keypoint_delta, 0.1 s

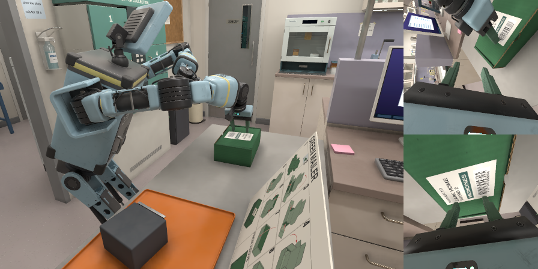R 171 405 998, 16 93 34, -93 3 36, 53. L 92 296 1085, 85 51 -13, -50 86 7, 50. Base. Camera 506, 0 40 92, 100 1 0

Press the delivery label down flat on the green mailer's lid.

R525498489501500501501500501 L500500500 B500500500
